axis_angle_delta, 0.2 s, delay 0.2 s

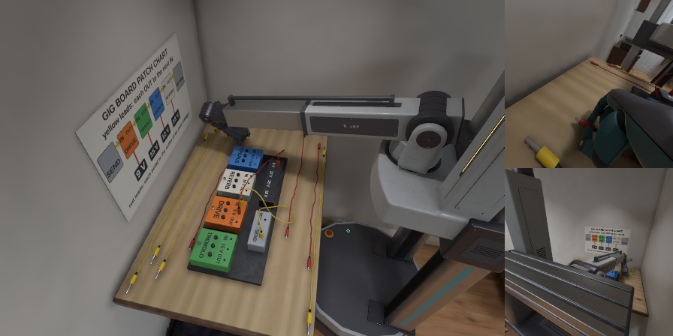R 704 -178 20, 8 -31 -95, -98 -19 -3, 0, tips 18 36 103, 19 57 104, 7 31 76, -8 29 68, -16 30 59. Base. Camera 290 777 902, 24 -65 -72, -94 -33 -1

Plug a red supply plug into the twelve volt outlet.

position: 1.0 0.0 2.8; rotation: -0.04 -0.95 0.32 4.1; thumb: 0.0 0.2 -0.2; index: 0.1 -0.5 -0.3; middle: 0.0 0.1 -0.4; ring: 0.0 -0.1 -0.4; little: 0.0 0.1 -0.1
